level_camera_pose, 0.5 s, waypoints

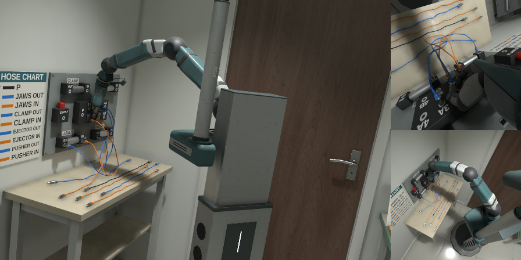R -434 308 1897, -19 67 71, -21 68 -70, 0, tips 21 35 107, 19 58 108, 6 37 72. Base. Camera 602, 3 18 98, 99 -15 0
R391577724481567571479568430000t500500500i500500500m500500500 B500500500

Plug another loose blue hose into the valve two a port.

R392577724481567572479568430000t499520487i504481487m500497503
